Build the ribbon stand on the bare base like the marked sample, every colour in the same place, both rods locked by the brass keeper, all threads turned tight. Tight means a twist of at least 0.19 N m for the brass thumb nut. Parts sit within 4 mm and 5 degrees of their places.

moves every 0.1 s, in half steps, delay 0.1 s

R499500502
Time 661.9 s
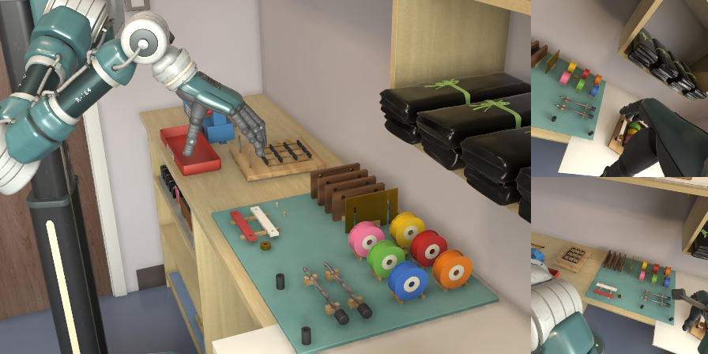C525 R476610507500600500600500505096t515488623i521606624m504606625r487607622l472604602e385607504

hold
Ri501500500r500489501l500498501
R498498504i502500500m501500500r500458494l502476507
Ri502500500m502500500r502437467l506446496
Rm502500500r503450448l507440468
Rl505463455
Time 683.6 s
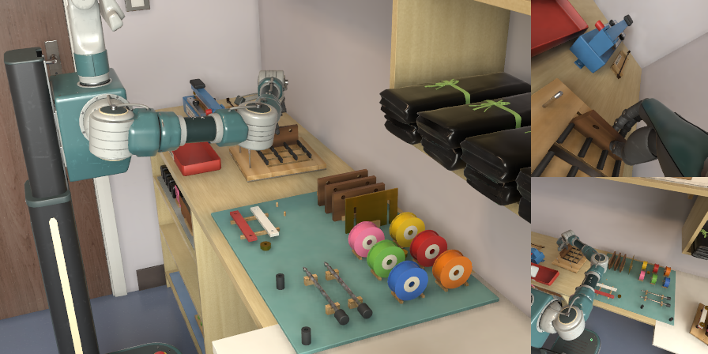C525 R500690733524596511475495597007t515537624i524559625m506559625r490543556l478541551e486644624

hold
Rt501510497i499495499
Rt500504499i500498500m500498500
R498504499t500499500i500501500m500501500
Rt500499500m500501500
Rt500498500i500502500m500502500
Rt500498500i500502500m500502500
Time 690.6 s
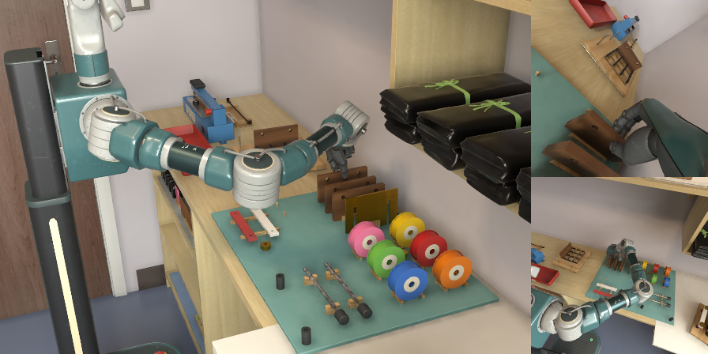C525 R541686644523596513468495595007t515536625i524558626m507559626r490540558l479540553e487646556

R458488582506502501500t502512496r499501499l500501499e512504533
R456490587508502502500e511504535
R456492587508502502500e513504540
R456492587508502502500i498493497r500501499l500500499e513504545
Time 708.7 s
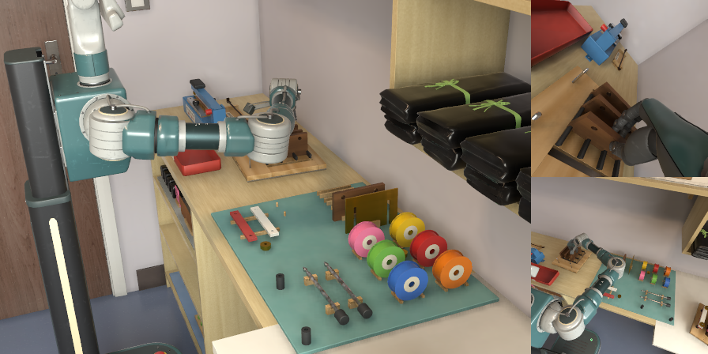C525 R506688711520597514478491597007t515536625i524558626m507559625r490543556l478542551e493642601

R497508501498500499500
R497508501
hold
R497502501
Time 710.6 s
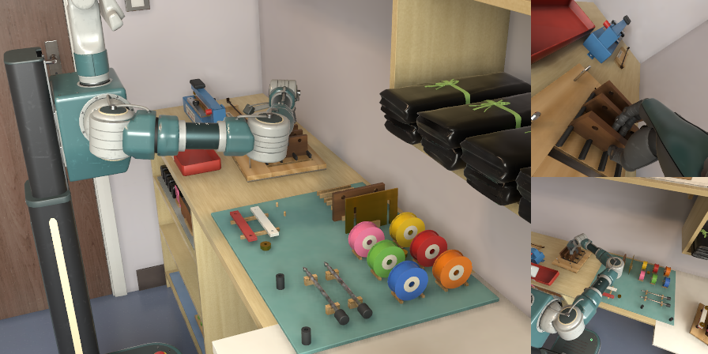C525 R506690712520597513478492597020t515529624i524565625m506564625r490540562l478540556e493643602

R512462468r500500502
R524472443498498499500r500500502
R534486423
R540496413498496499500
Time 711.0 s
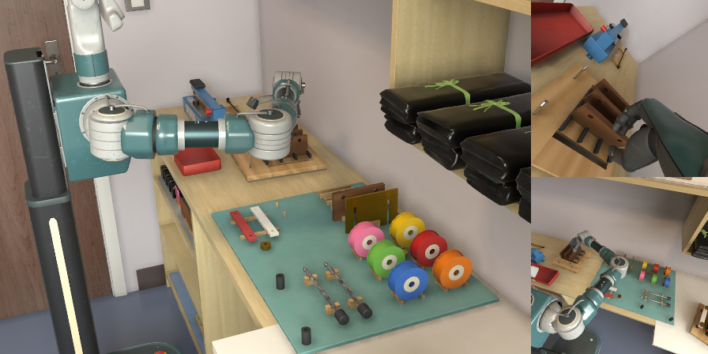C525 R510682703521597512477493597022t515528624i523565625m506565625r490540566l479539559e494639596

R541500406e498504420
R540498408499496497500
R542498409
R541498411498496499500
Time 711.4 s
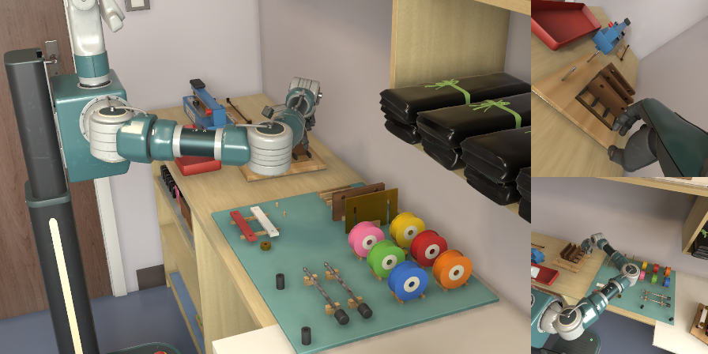C525 R520682683522597513474493596022t515528624i523565625m506565625r490540566l479539559e494640579

R542498409
R542500409498498499500e483502440
R542498409498498499500e484498447
R539498410498496499500e482504451
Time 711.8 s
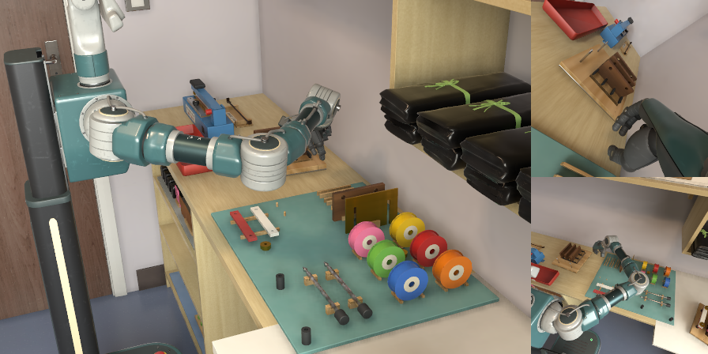C525 R530682662522597512472494596022t515528624i523565625m506565625r490540566l479539559e491641564

R539500410e480506452
R542498409500498500500e481500457
R542496409499496497500
R541498411
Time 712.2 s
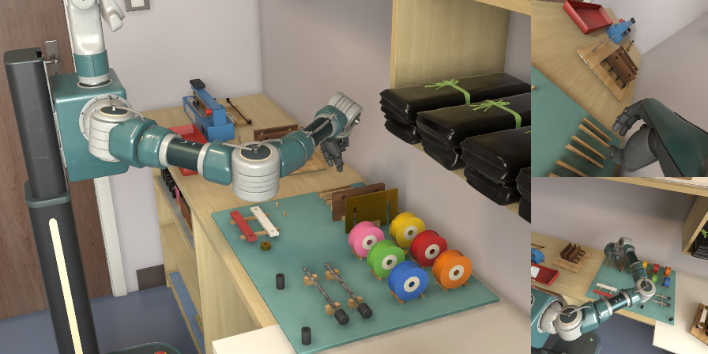C525 R539682642522597513470494595022t515528624i523565625m506565625r490540566l479539559e487642554

R539498414498498499500
R534500425498498499500
R524504449498498499500
R512506472
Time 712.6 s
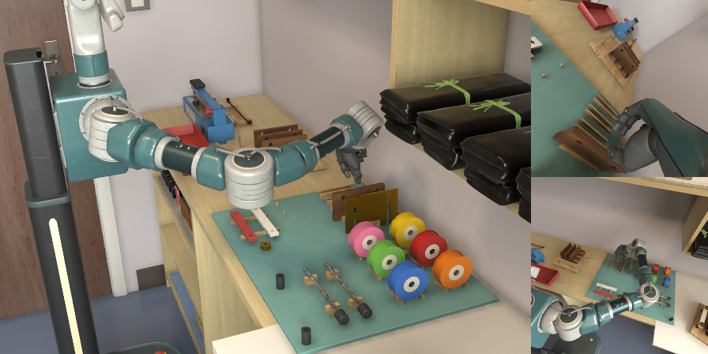C525 R547682624523596513468495595022t515528624i523565625m506565625r490540566l479539559e483642548

R503504490
hold
hold
R500514500
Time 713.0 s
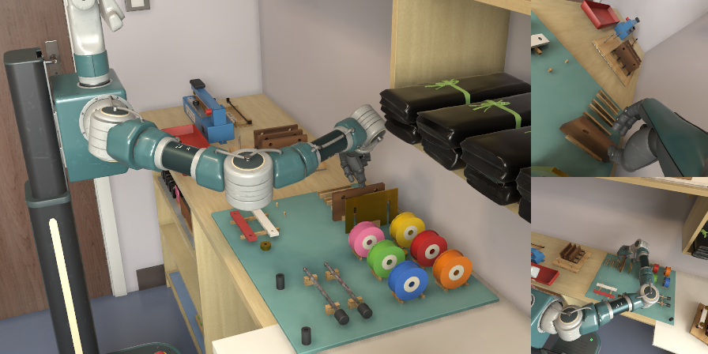C525 R549683622523596512468496595022t515528624i523565625m506565625r490540566l479539559e483643547

R501528498e501506503
R501530498
R498522499
R496514503
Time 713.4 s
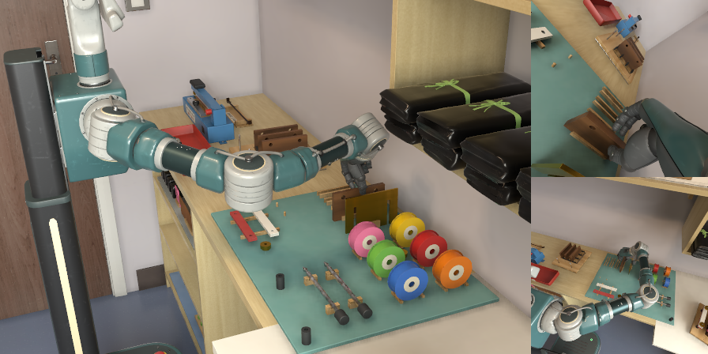C525 R549688621523597512468496595022t515528624i523565625m506565625r490540566l479539559e483644547

hold
hold
R497498501t500502500i500498500m500498500
Rt500505500i500496500m500495500
hold
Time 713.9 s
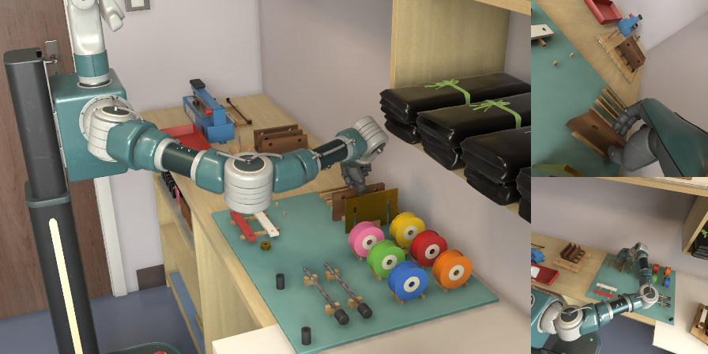C525 R549690621523596512468496595020t515529624i523564625m506564625r490540566l479539559e483644547

Rt500504500i500496500m500495500
Rt500504500i500496500m500495500
Rt500504500i500496500m500495500
Rt500499500i500495500m500500499
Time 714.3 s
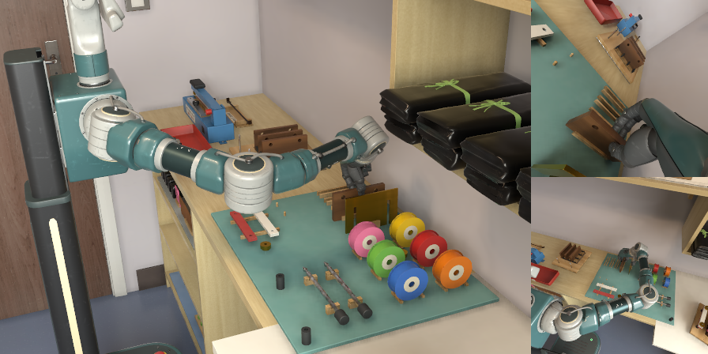C525 R549690621523596512468496595010t515534624i523559625m506559626r490540566l479539559e483644547

Ri500495500m500501500
Rt500505498i500499499m500497499r500500499
Rt501512497i499499499m500495499r500500498l500501498
Rt501515496i499497498m500493498r500500497l501500497
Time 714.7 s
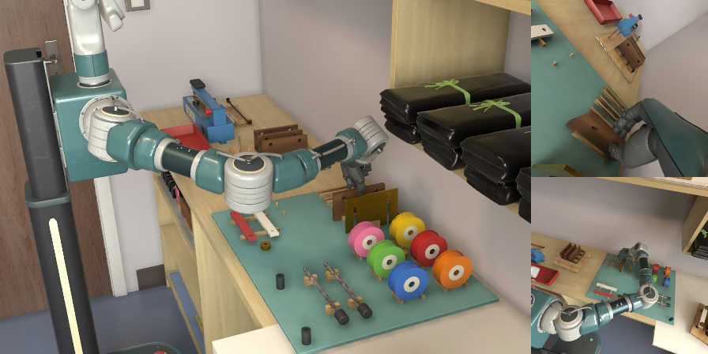C525 R549690621523596512468496595010t515533624i524557626m506558625r490540566l479539559e483644547

R497498501t501513496i499495498r500500497l501500497
Rt501511497m499493497r500500497l501500497
Rr500500497
Rr500500497l500500498
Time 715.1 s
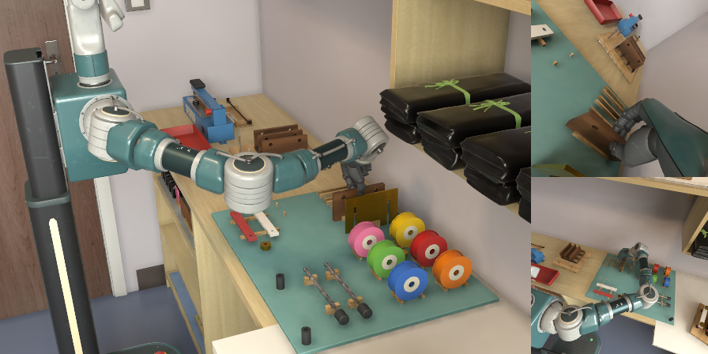C525 R549690621523596512468496595007t515535624i523558625m507558626r490540562l479539556e483644547

R497494501r500500497l500500498
R496480503
R493464510r500501498l500501498
R480464535
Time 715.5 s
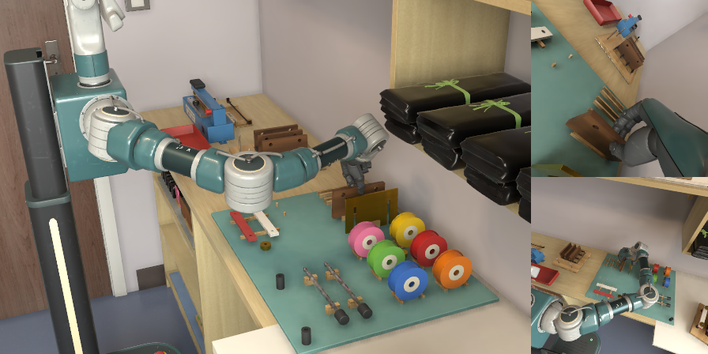C525 R549687622523597512468496595007t515535624i523558625m506558626r491540559l479539553e483644547

R467474562
R458486582498502499500r499501499l500501499e513492522
R454492591e517488529
R452494595498502499500
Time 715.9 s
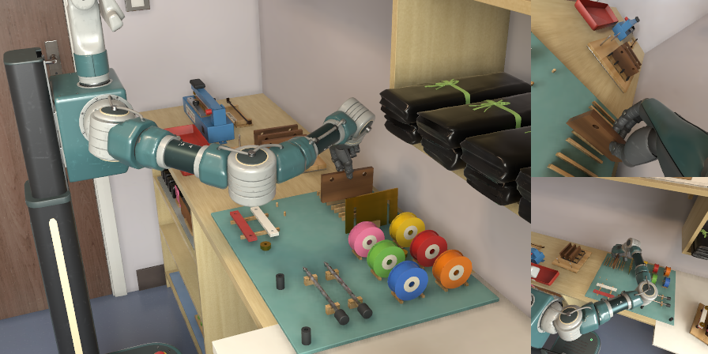C525 R542683636524597511469497595007t515535624i523558625m506557626r490541557l479541552e485642550

R451494592498504499500r500501499l500501499
R451494592
R451494592498502499500
R453496593498502499500r500502499e519490555
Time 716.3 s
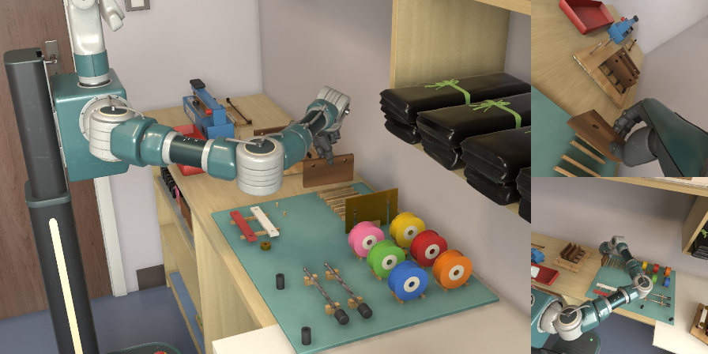C525 R532682656524597510470498596007t515535624i523558625m506557626r490542556l478542551e489641558

R452494595498502499500
R451494592498502499500
R451494592
R453494593500502500500e512490573
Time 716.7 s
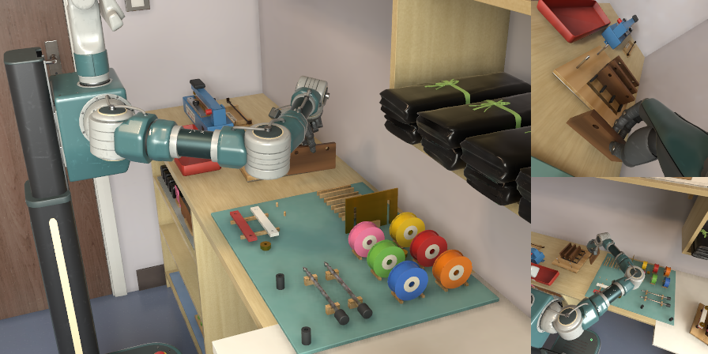C525 R522681676525597508472500596007t515535624i523558625m506557626r490543556l478542551e493639572

R454496591498504499500e509486579
R456496587e504488572
R457496579
R469500556
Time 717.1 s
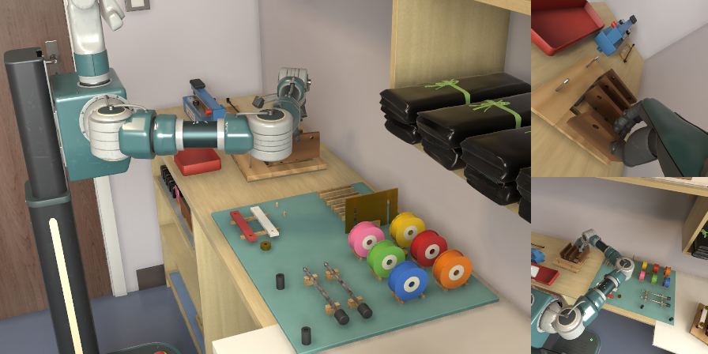C525 R513680695525597506473501596007t515535624i523558625m506557626r490543556l478542551e494636588

R481506533501502498500
R490504515
R495500506500500500500
hold
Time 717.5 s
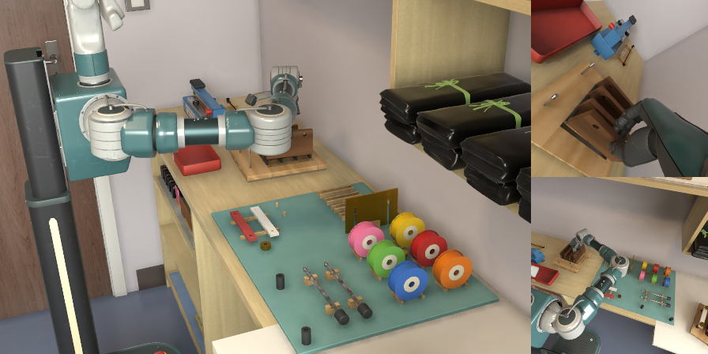C525 R509681702525597506474501597007t515535624i523558625m506557626r490543556l478542551e494636596

hold
R498500499
R500502500497498496500
R500504500496496496500
R500504500497496496500
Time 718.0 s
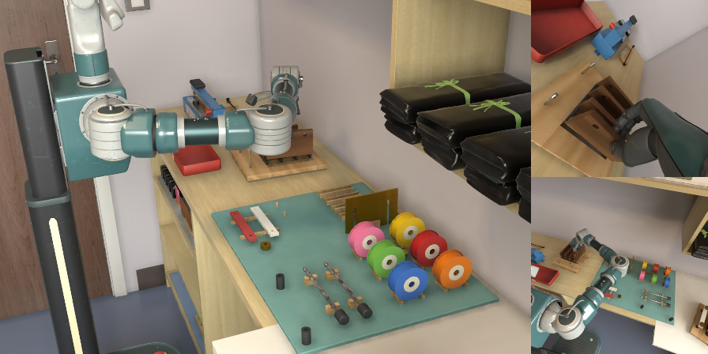C525 R510681702525597506474501597007t515535624i523558625m506557626r490543556l478542551e494636596

R500506500499496497500
R497508501499498497500
R496510503
R496510504m500493496
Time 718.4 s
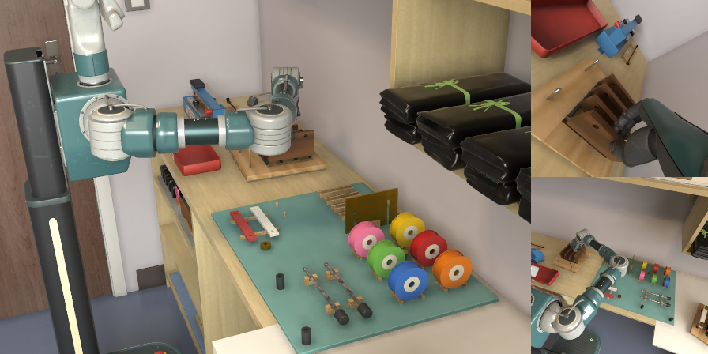C525 R510683702528596505471504596007t515535624i523558625m506557626r490543556l478542551e494636597

R495508502503500499500
R493504501506500496500
R493502501506500496500
R494504504506500496500
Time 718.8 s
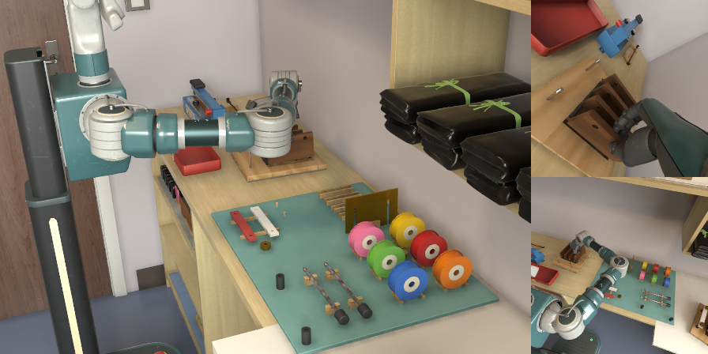C525 R510685702529595507471502596007t515535624i523558625m507557625r490543556l478542551e494638596

R495506502504500496500
R496508500
R495506502499500497500
R495504502496500498500
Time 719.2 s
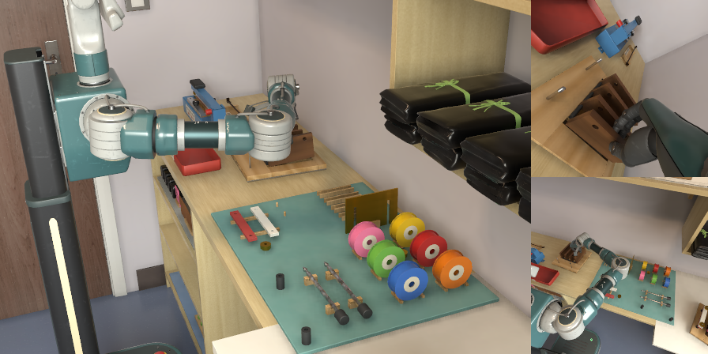C525 R509686702531594510471500596007t515535624i523558625m507557625r490543556l478542551e494639594

R493500501
R491498500
R492498498
R494500499501500503500
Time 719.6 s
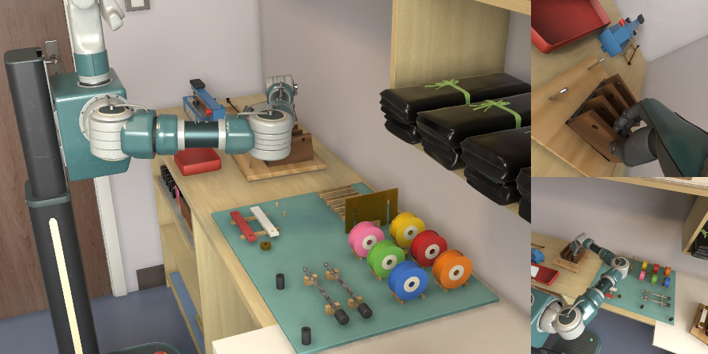C525 R508687702532594508471501596007t515535624i523558625m507557625r490543556l478542551e494639595

R497502501500500504500
R502504501499500506500
R504504502499500506500
R501502503497500505500
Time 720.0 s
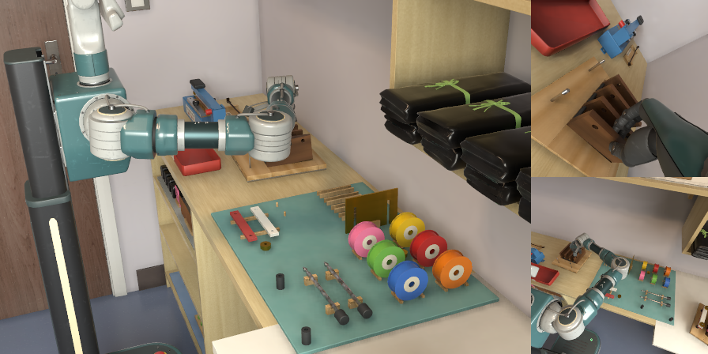C525 R508687702529595508471501596007t515535624i523558625m507557625r490543556l478542551e494639595

R500502504
R498502504497500501500
R499504497500500500500
R501504494504500500500
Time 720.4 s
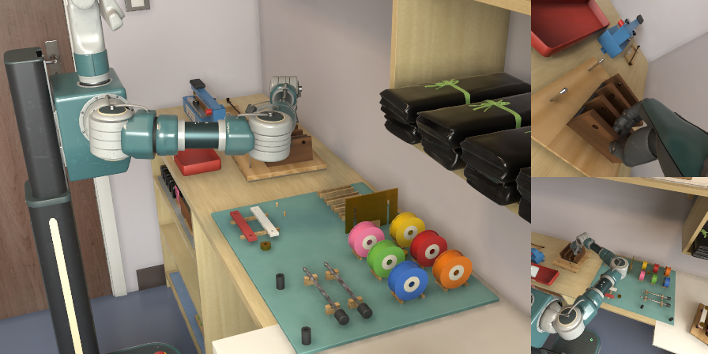C525 R509688702527596507471501596007t515535624i523558625m507557625r490543556l478542551e494640596

R500506496
R498508499503500499500
R499508502
R500508500e500502500
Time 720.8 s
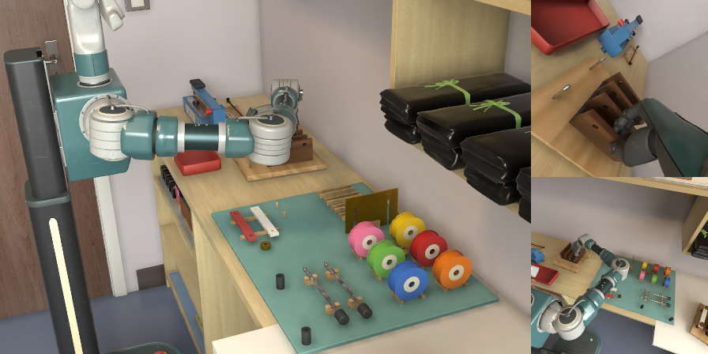C525 R509689701527596509471499596007t515535624i523558625m507557625r490543556l478542551e494641594

Re500500500
R497502501500500500500
R497502501
hold
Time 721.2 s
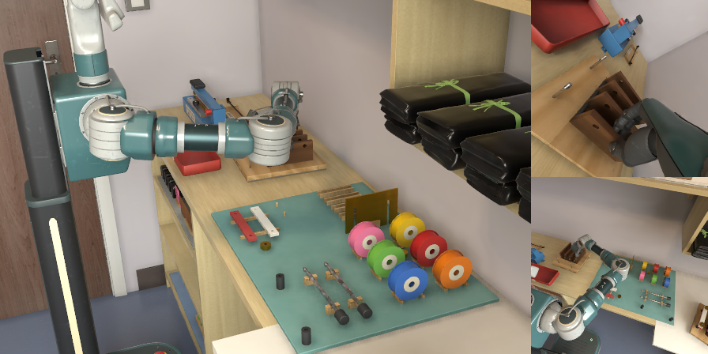C525 R509690701527596509471499596007t515535624i523558625m507557625r490543556l478542551e494641594

Rt500507498i500498499m499496498
Rt500502500i500499500m500499500
Rt500499500i500501500m500501500
Rt500499500i500501500m500501500
Rt500498500i500502500m500502500
Rt500498500i500503500m500503500
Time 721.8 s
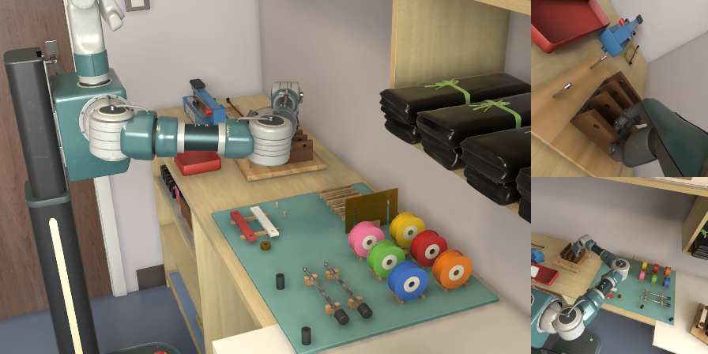C525 R509691701527596509471499596011t515533625i524559625m507559625r490543556l478542551e494642594

Rt500496500i500505500m500505500r500499502l500499501
Ri500503500r500496504l501497503
Ri500502500r500499505l500499504
Rr500499503l500499503
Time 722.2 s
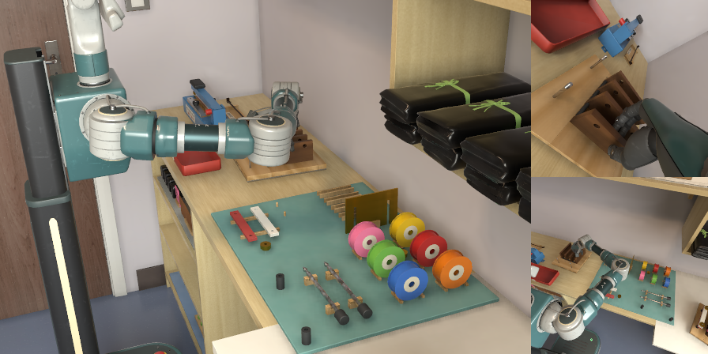C525 R509691701527596509471499596019t515529625i524563625m507563625r490541559l478540553e494642594

R497494501r500501504l501499506
R497476501
R499458493500502500500t500497500i500504500m500504500r500501503
R505454473502508501500t500492500i500509500m500509500r500500502
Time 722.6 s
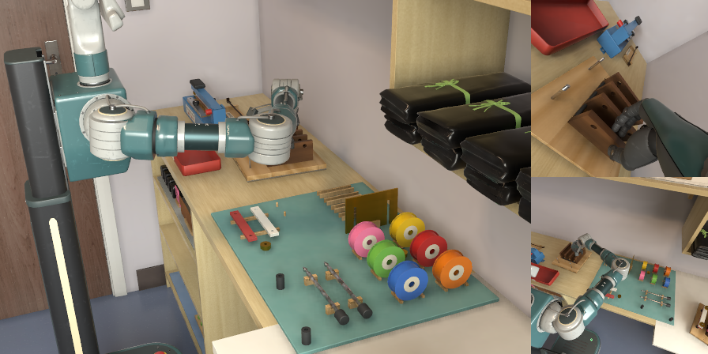C525 R509687701527596509471499596020t515529625i524564625m507564625r490542563l479539559e494641594

R515460449504514502500t500487500i500514500m500514500e502480447
R524478422504520502500t500483499i500516500m500516500r500499501e498488420
R527492406505524503500t500482499i500517500m500517500e492494409
R528498400505526503500t500482500i500517500m500517500r500499501
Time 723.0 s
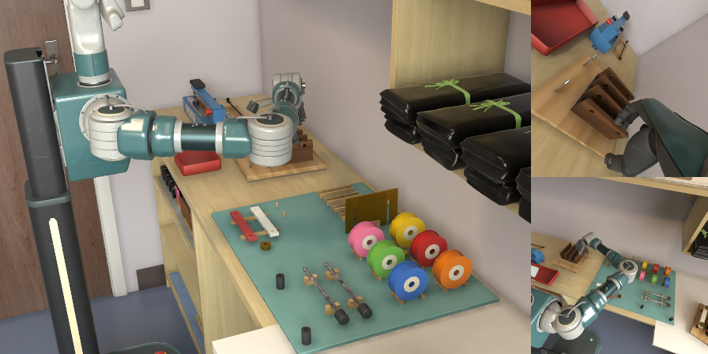C525 R514681688526596509483496598052t515513624i524581625m507581625r490541565l479539559e494637583

R527498402505526503500i500512500
R527500402505524503500t500493500
R527500402505524503500
R530500401504526504500e465496415
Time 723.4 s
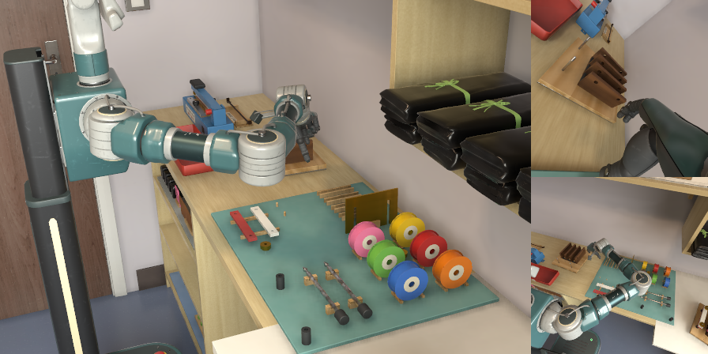C525 R520680666526596508502491600082t515498624i524595625m507595625r490540566l479539559e490637561

R530498401504526504500
R529496403505526503500
R527496402505526503500
R528500400505526503500
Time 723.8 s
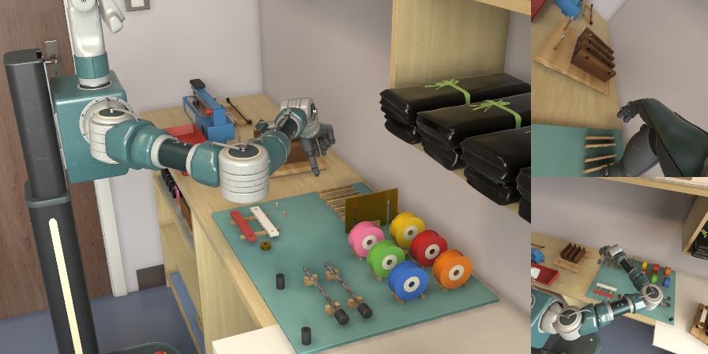C525 R527680644525596508522487597082t515498624i524596625m507595625r490540566l479539559e481637543

R529500403505524503500e450492439
R529498403505524503500
R529498403505526503500
R530500401504526504500
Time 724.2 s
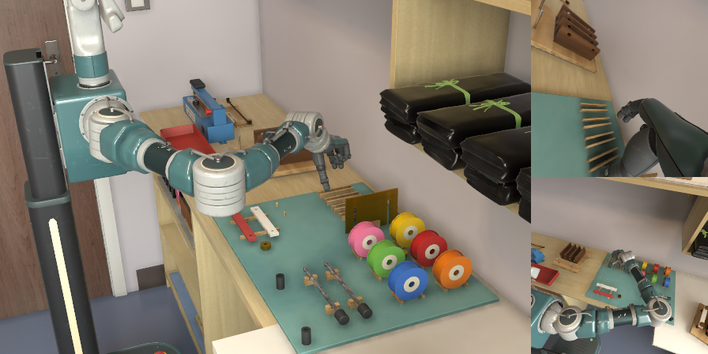C525 R534680621524597507540483590082t515498624i524596625m507595625r490540566l479539559e470636529

R530498401504526504500
R527498402505526503500
R527498402505526503500
R530498401505526503500
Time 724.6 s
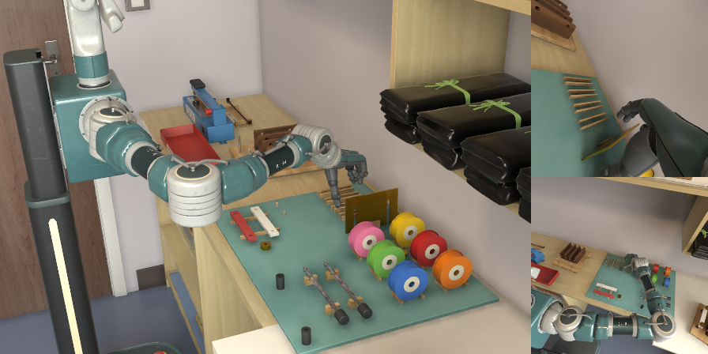C525 R541680599523597507558481579082t515498624i524596625m507595625r490540566l479539559e460636520

R530498401504524502500
R530498401504524502500
R529498403505526503500
R529496403505526503500
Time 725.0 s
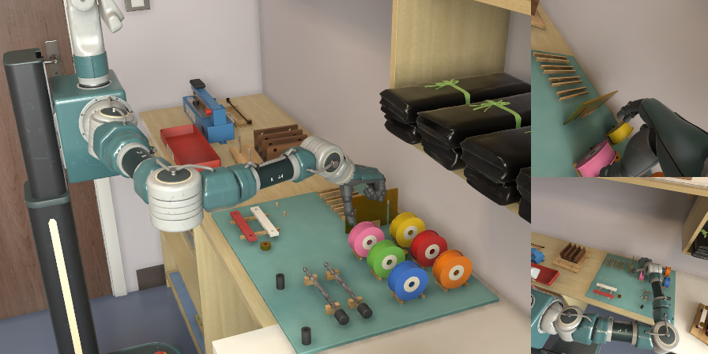C525 R548680577522597506572479566082t515498624i524596625m507595625r490540566l479539559e452635515

R529496403505526503500
R530498401505526503500
R530498401505526503500
R528498400505526503500e499494497
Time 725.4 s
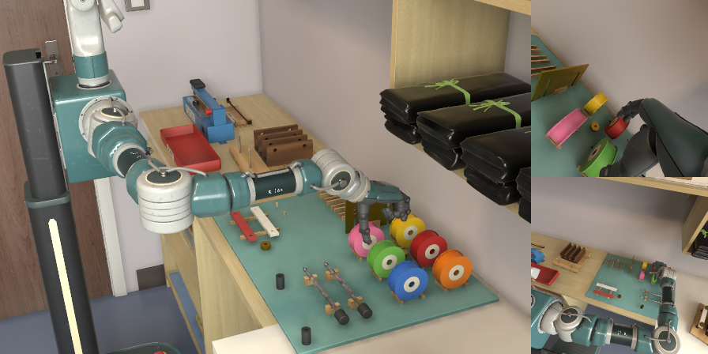C525 R555680555521598507584479550082t515498624i524596625m507595625r490540566l479539559e448634512

R527504406504524502500e504496500
R524522422504520502500e509502505
R516538443504516502500e511506505
R506542470
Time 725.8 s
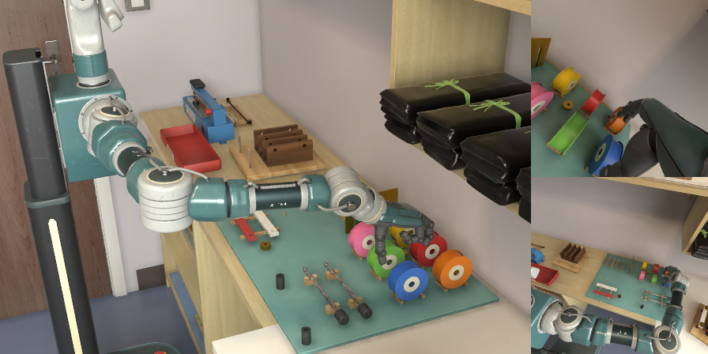C525 R561683536520598507591479535082t515498624i524596625m507595625r490540566l479539559e448634513

R500534491
hold
R498502504
hold
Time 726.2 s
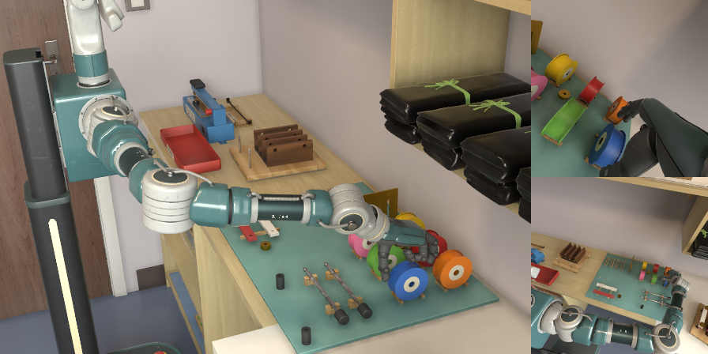C525 R561689533520598507592479532082t515498624i524596625m507595625r490540566l479539559e449635513

hold
R497514501500502500500
R497530501
R497536501498502499500
R497528501
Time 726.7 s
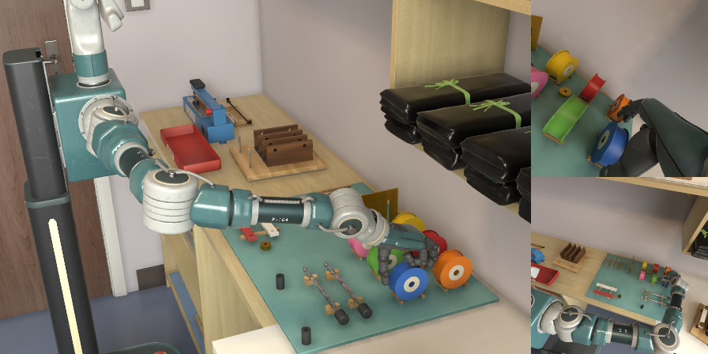C525 R561693533520598507592479532082t515498624i524596625m507595625r490540566l479539559e450635514

R496514500
hold
hold
R496498503t500503500i500497500m499497500
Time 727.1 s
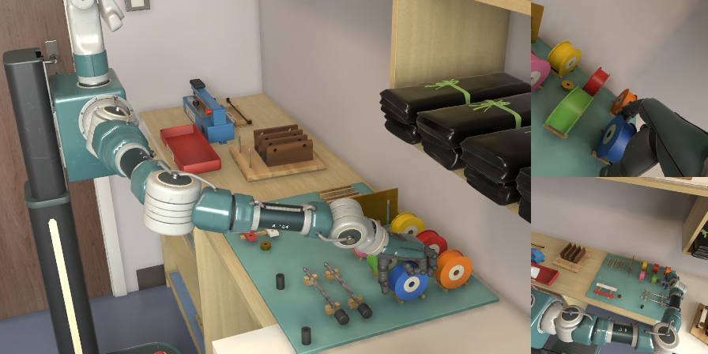C525 R561697532521598506593479531082t515498624i524596625m507595625r490540566l479539559e450636514

Rt500505500i500495500m499495500
Rt500505500i500495500m500495500
Rt500505500i500499500m501500500
Rt500505500m500501500
Rt500501500
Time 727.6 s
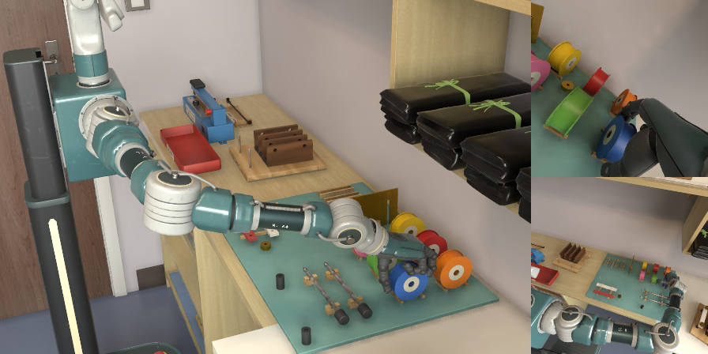C525 R561697532521598506592479531074t515503624i524592625m506592625r490540566l479539559e450636514

Rt500503500i500496500m500496500
Rt500507501i500493501m500493500r500500498l500501498
Rt500511500i499492500m500492499r500500497l500500497
Rl501500497
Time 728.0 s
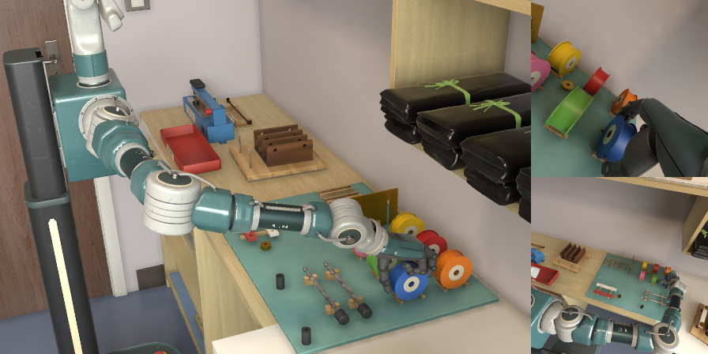C525 R561697532521598506593479531072t515505624i524592625m506592625r490540565l479539559e450636514

Rm500494500r500500497l501500497
Rt501511500i500494501r500500497
Rl500500498
Rr500500497l500500498
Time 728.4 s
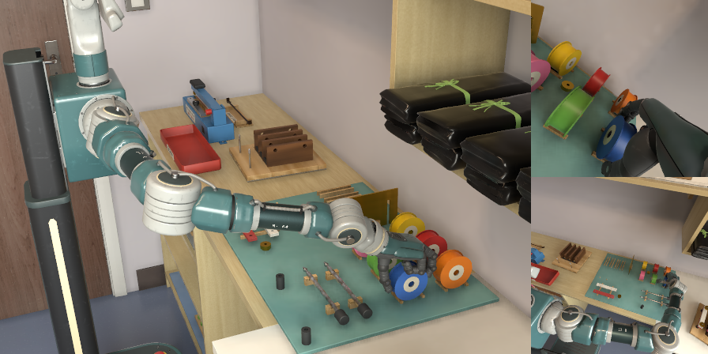C525 R561697532521598506592479531071t515505624i523591625m506591625r491540562l479539555e450636514

hold
R497488501r499501497l500501498
R497468501
R496442503
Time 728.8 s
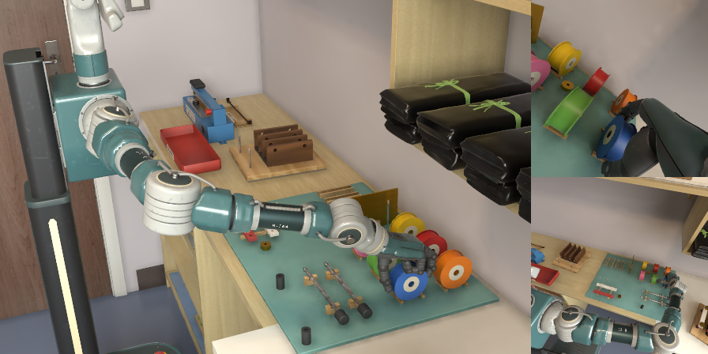C525 R561696532520598506593479531071t515505624i524591626m506591625r490540558l479540553e450636514

R497420505
R489414517t500511500r500501499l500501499
R478422534
R465444556
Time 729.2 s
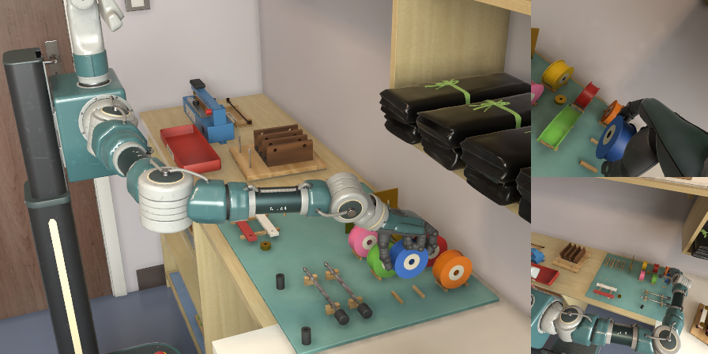C525 R561684533521598506593479531071t515505625i524591626m506591625r490541557l479540552e447634512

R455472580r500502499l500501500
R447492592500502500500
R445498595
R443498594
